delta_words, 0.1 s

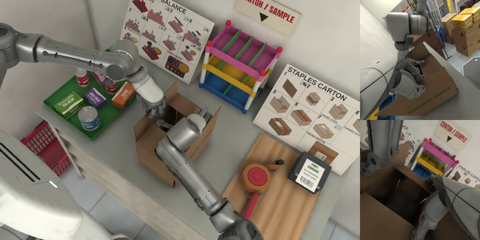R 92 1012 539, -9 99 4, 54 1 84, 104, tips 6 -38 115, 25 143 111, 7 145 109, -11 143 108. L -43 935 572, 0 100 0, -81 0 59, 0, tips 17 -41 134, 27 -55 135, 6 -55 134, -11 -55 131. Base. Camera 2024, 6 86 51, 100 -6 0

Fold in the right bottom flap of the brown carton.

R right 1 down 5 away 1 tipaway 0t500498498i500499501m499500501r500500500 L right 0 tipaway 0 open 1t494471486i496511495m499507496r500505498 B500500500
